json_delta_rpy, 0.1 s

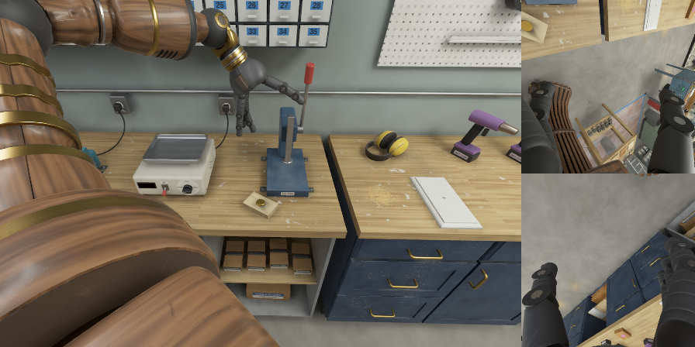R 436 -369 1299, 0 0 -100, 0 100 0, 126, tips 0 -75 145, 23 74 147, 0 74 147, -23 74 147. L 554 478 1308, 36 -48 -80, 48 -65 59, 126, tips 0 76 145, 23 -102 129, 0 -74 147, -23 -102 129. Camera 109 62 1622, 53 55 -64, 72 -69 0

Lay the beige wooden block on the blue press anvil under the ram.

{"left": {"position": {"x": 7.3, "y": 1.3, "z": -6.6}, "rotation": {"roll": -2.7, "pitch": -0.3, "yaw": 3.1}}}
